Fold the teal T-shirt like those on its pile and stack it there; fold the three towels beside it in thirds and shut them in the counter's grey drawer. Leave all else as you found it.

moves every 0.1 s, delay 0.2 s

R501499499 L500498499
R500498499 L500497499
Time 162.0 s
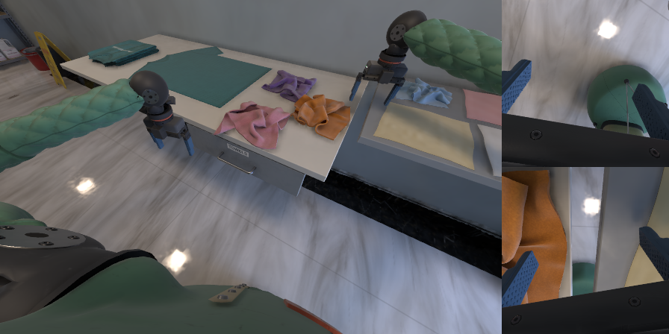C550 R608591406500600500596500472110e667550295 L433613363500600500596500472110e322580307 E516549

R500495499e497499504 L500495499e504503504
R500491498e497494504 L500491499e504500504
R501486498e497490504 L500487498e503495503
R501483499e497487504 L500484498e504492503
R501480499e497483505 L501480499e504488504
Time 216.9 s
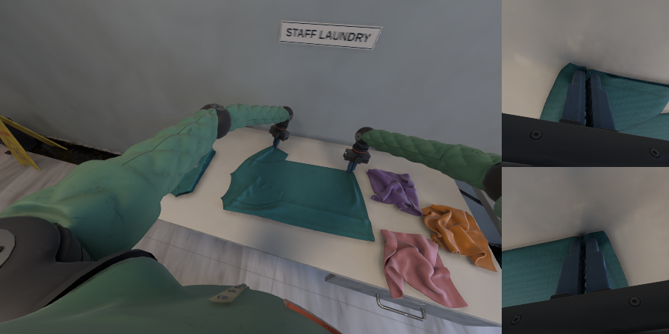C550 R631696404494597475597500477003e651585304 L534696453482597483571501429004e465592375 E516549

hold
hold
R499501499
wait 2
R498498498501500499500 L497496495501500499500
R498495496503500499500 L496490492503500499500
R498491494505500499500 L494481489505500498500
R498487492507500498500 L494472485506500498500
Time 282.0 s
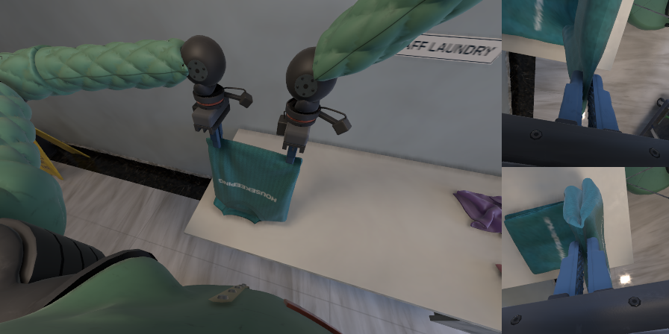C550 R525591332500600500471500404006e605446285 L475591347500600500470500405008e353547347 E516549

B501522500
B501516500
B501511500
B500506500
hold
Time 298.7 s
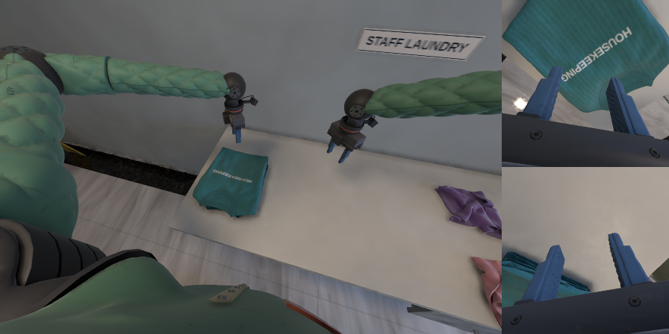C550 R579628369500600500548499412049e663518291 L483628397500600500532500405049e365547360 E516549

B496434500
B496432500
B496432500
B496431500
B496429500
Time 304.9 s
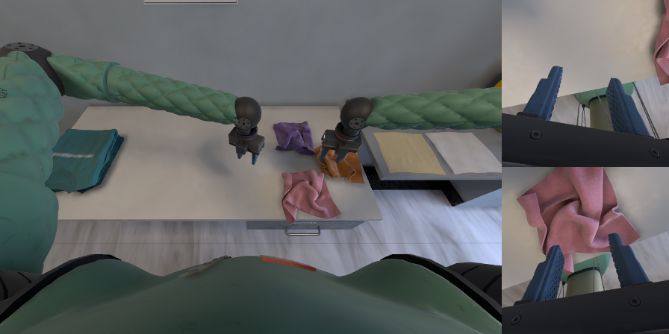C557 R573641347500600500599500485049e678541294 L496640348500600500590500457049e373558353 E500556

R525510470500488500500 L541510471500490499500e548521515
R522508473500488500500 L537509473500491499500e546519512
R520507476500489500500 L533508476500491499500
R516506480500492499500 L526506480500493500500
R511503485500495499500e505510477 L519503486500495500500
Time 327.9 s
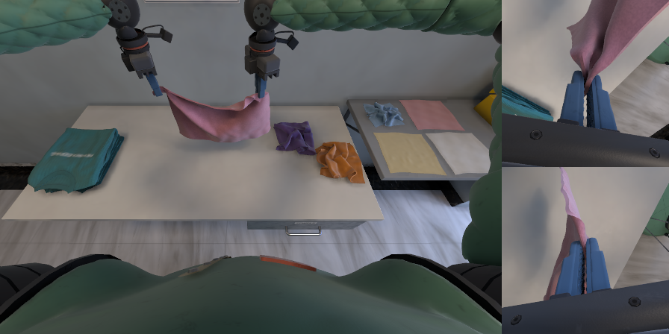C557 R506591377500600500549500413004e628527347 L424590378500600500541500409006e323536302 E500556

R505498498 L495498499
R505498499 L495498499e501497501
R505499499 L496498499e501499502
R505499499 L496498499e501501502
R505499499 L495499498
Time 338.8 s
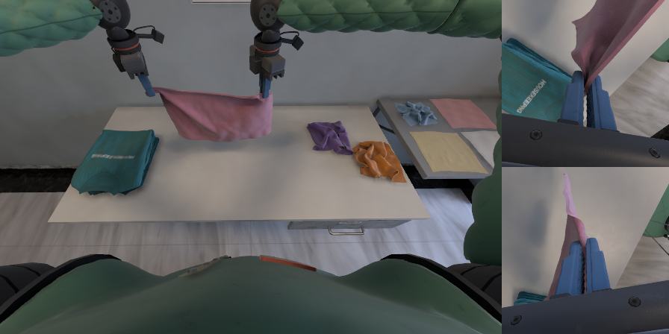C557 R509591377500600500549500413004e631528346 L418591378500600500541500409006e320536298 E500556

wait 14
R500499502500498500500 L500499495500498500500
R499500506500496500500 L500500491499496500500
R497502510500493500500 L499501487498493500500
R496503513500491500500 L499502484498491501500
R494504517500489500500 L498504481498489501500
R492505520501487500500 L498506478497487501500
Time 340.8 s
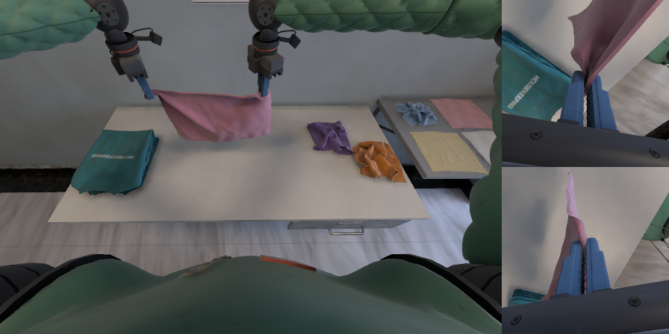C557 R507592381500600500555500417004e630528347 L417591375501600498548498412006e319537297 E500556

R489506522501485500500 L499507476496485501500
R486507523500484500500 L499507475496484501500
R485508523500483500500e476509514 L500508475496484501500
R484510522501483500500e474508514 L500509476496484501500
R481510522501484500500 L502510477496484502500
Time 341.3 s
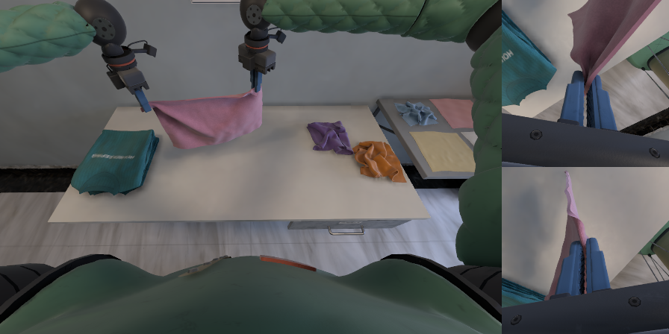C557 R501596392500600499574499433004e622532351 L416596364500600493568495427005e317539291 E500556

R478512522501484500500 L503511477495483502500e500501500
R475512522500484500500 L503512478495484502500
R474514521500483500500 L503512478495484502500
R472513519501483500500 L503512479495484503500
R471513517501483501500e464513513 L503513479495484503500
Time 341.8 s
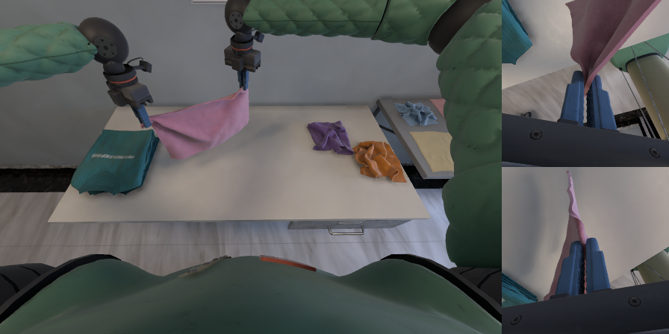C557 R490602404501600499590499457004e610536358 L417602353500599485586493449005e315540288 E500556

R472512514501484501500e463510512 L504512480495484503500
R471511511501484500500 L505511480495484503500
R469510510501483500500 L508510480495484504500
R469510509500483500500 L509510481495485505500
R468510509500483501500 L512510481494485505500
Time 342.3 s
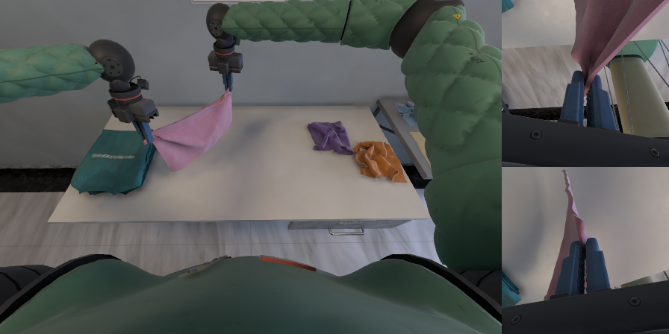C557 R475609412501600500599499485004e594540363 L419609343500597476597494476005e314542286 E500556

R468510508500484501500 L514510482494485505500
R469511506501484500500e459511506 L516510482495484505500
R471512503501484500500e463510504 L517510482495484505500
R474512500501484502500e469513503 L518511483495485505500e510502519
R476513498501484503500 L520513484496486507500
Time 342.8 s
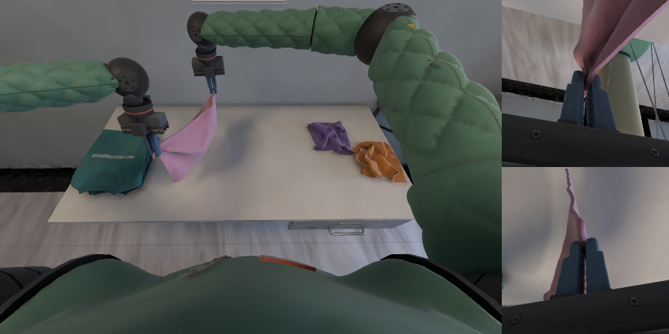C557 R459616417501600500599499514004e576546367 L425615334499594467600502503005e317544291 E500556

R477515496501484504500 L525514486497487509500
R480517495501484505500 L529517486497487510500
R485519495501485506500 L532518488497488511500
R494521496501488507500 L533520491497489511500
R509525497501492510500e518528497 L533524495499494511500e537507549
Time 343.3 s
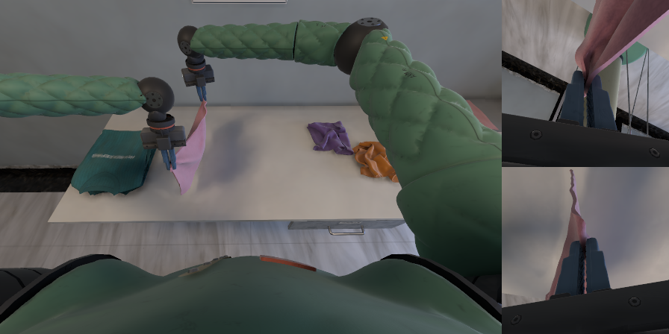C557 R446625416495600500591505541004e567552368 L437624327494591460595517526005e324545304 E500556

R524528498501497513500e535531495 L532527497502501511500e544507552
R533527499500500513500 L531527498503505512500
R536528498500500513500 L532528498503505512500
R534527498500500512500 L531528499503504510500
R533528498500500511500 L531529499504504510500
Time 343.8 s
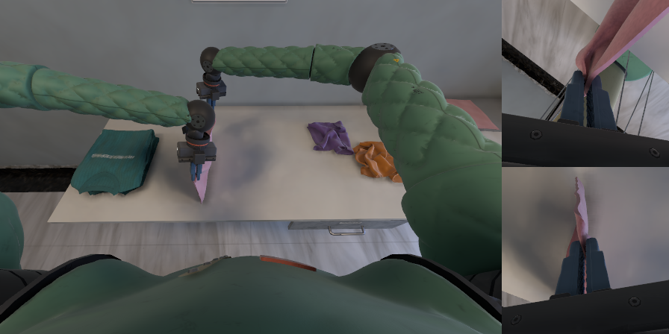C557 R454638415476597501585521549004e581564365 L452637325477589460589536529005e345549330 E500556

R532528498500500510500e534531485 L533530498505504510500
R532527499500500510500e532529484 L534529499505504509500
R534528499500500510500e532530482 L535528499505504509500
R535528499500500510500e531532480 L535528498505504509500
R534527498500500510500e529531479 L535528499506503509500
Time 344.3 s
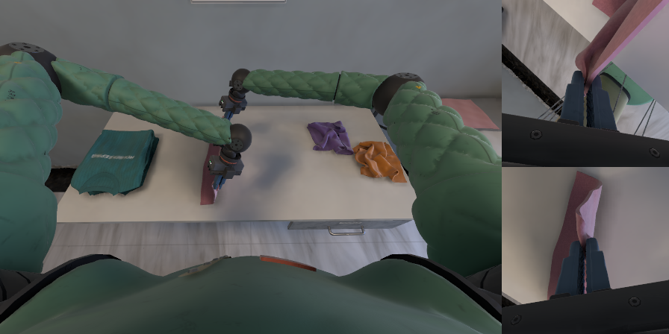C557 R470654415459591501580536549004e602578358 L468653325459586469583549526005e372558350 E500556

R534528498500500510500e527532478 L534529498506503509500
R533527498500500509500e524532477 L534528499506502509500
R533527499500500509500e521531477 L533528498506502509500
R533528499500500509500e520530476 L534529499507502508500
R533527499500500509500e518528477 L535528499507503508500
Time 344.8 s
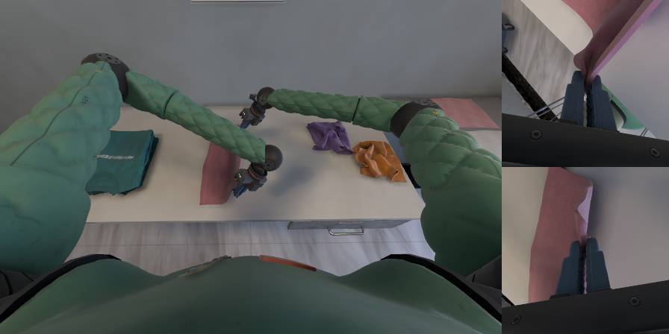C557 R487668415445583500573548549004e618592346 L485668325444580479575560528005e402568362 E500556

R534525499501500508500e517526477 L535525499506502507500
R536523499501500507500e516524477 L537524498506502506500
R534520498500500506500e512521480 L535521499505501505500
R533518499500500505500 L534519498505501504500
R530515499500500504500 L530515499504500503500
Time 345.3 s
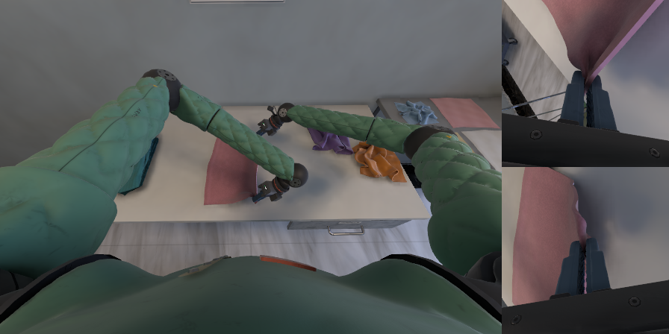C557 R504682415433575501565558549004e630603334 L503682325434574489568566532005e432579364 E500556

R525511499500500503500 L526512499504500503500e534510495
R520508499500500502500 L520509499503500502500
R514505499 L515505499502501501500
R506501499 L507502499
L502500499501500501500
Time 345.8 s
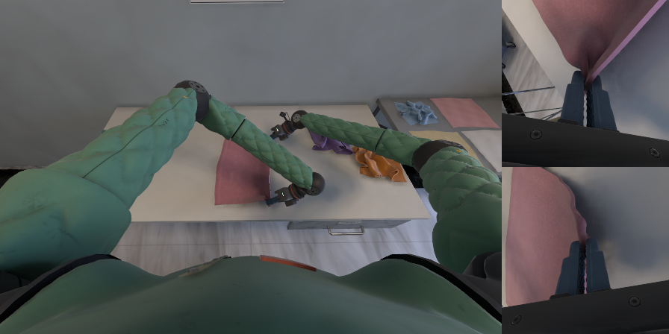C557 R518689415429571501562561549004e636609325 L517689325430571494565567535005e451586362 E500556

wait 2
L499499499
hold
L498499499
R497498499 L496499499
hold
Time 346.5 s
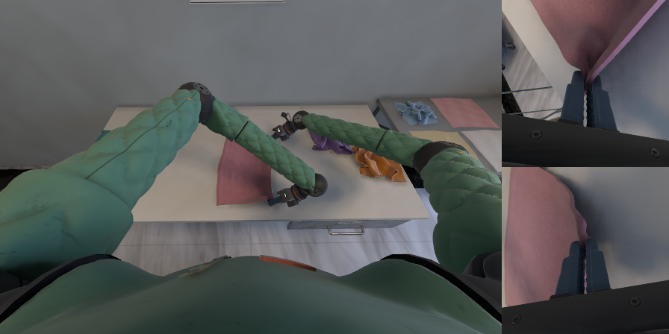C557 R519690415429571501562561549004e637610324 L518690325429570495564568536005e454587361 E500556

hold
hold
R499498499500500501500
R500498499500500500522 L500498499500500500521
R504496499500500500500 L505496499
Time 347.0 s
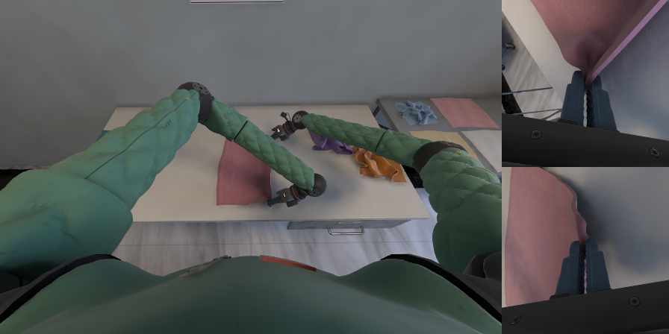C557 R519690415429571501562561549004e637610324 L517690325429570495564568536005e454587361 E500556

R510493500500500500523 L511494499500500500523
R516492500 L517492497
R520490501500500500503 L521491496
R521488501500499498500e505492500 L520488496500501498500
R521484502500497496500e504487504 L515484497499502496503
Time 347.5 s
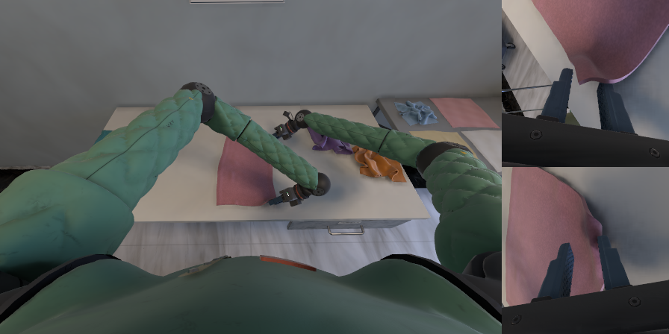C557 R523688415429571501562561549027e639609323 L522688325429570495565568536028e457587361 E500556

R517482502499495492500 L506480500498505492500
R512481501499493488500 L497478503497507489500
R509479501499492485500 L489474507497509486500e469477510
R509478501498492484503 L486472509497509485500e462474510
R508477501498491484500 L484471512496509486500
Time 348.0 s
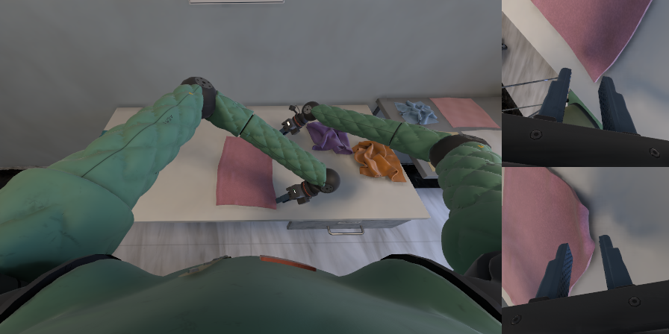C557 R532681417437577496564556553030e642600324 L527681325436577497573562529031e455582362 E500556

R507477500499491484500 L482471513496509486504
R507479499499491484500 L480473515496510485500
R505480500498491484500 L479475516496510485500
R503482500498491484500e478479524 L478480517496510486500
R500484500499491485503 L478484518497510487500
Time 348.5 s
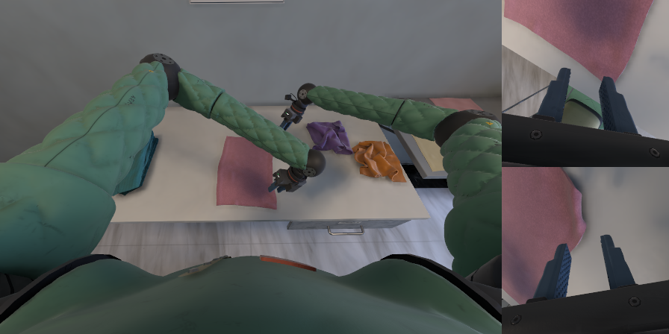C557 R537671417461591487569538562033e640587333 L520667331458591501590541512035e432569366 E500556

R500487498502491490500 L477488517497513491500
R498488497503491494500 L475490519497516494500e461484494
R499489497504491497500 L473491521497517496500
R496490497504491497500 L469492524498517496500
R494490497504490497500 L465492526498517496500
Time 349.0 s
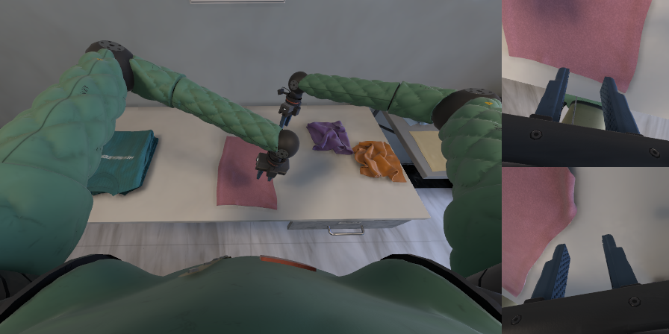C557 R539663417484597483565524573036e636577340 L509659341477597502597523489035e407560364 E500556

R492489497504490497500 L462492528498517495500
R491490496504490498500 L462493529498517495500e456486483
R491491495504491498500 L463493530498517496500e459486483
R492492495505491498500e491495507 L464494531498517496500e462490482
R493493495504491497500 L466495531498517496500
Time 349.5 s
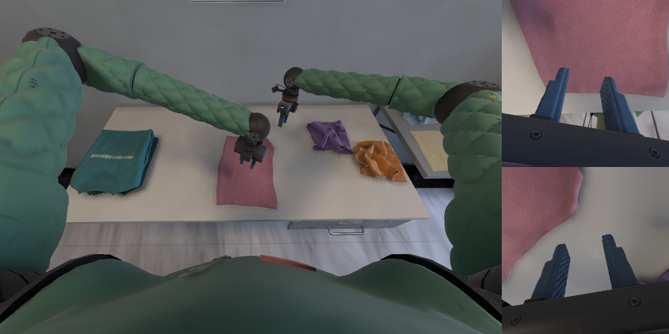C557 R536659416490599488552515584036e635574341 L492655355486599503590514459035e383552356 E500556

R492491495504491497500 L468494531498517496500
R491495494504491498500 L471497529498517496500
R491495495505490498500 L475496530498517496500
R491496495504490498500 L479496529498517496500
R492497494503491498500 L486497528499517496500e493501495
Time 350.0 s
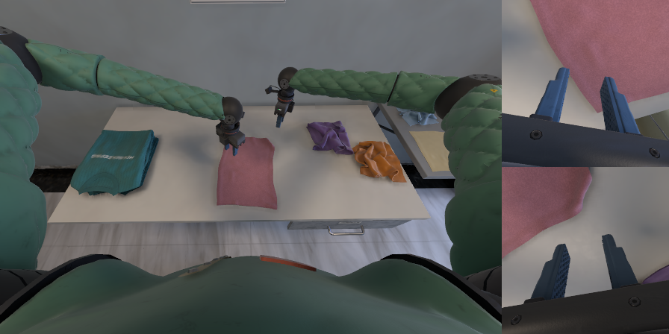C557 R532656414496600494538507592036e634571343 L475654371494600502574506433035e365548347 E500556

R493498495503492498500 L491499526499517497500
R494499495502492499500 L495500525499518499500
R493499494501492500500e490500506 L496501526500518500500e509502508
R493501494500492500500 L497504525500518500500e511503508
R493502494500492500500 L497505525501518500500e512507508
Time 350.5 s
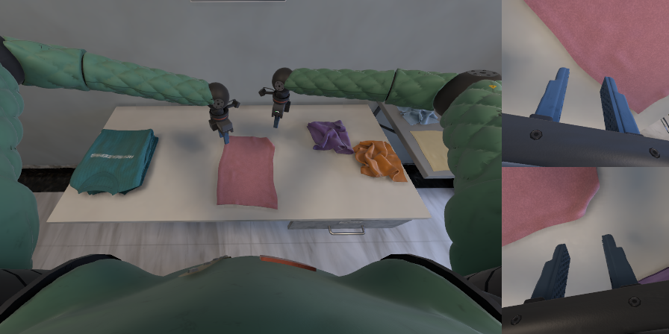C557 R528654412500600500523500597036e632569344 L468652386500600500551500414035e360546343 E500556

R493504494500493500500 L498506523501517500500e512509508
R492505493500493500500 L498507522500516500500e513510509
R493502495500494500500 L499505520500515500500e513506509
R494504495500494500500 L499506517501513500500
R496504495500495500500 L499506513501511500500
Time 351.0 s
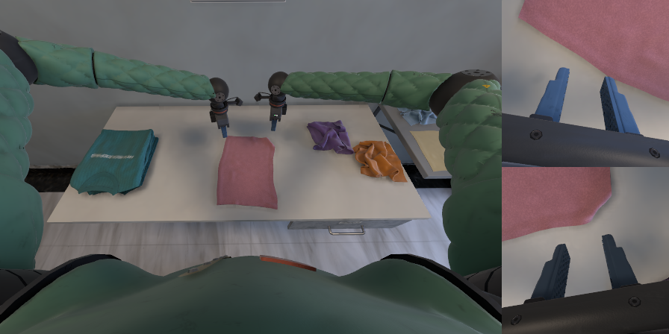C557 R525657409499600500510500600036e630570345 L467656399500600500522500402035e364548346 E500556

R496502496500496500500 L500504511500509500500
R497502496500497500500 L500504509500507500500
R497502497501498500500 L500503507501506500500
hold
R499499498500499500500
